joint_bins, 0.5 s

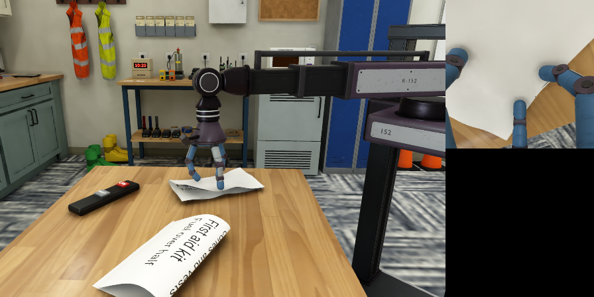R joints 32 109 109 5 -91 79, 618 -323 917, 4 8 -100, -35 -93 -9, 79, tips 0 -73 147, 28 18 147, -31 18 147. Torso joints 682. Camera 1149 288 1260, -65 -69 -31, -73 68 1

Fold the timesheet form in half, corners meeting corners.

128 128 128 128 128 128 146 128 128 128 140 127 127 127 123 126 128
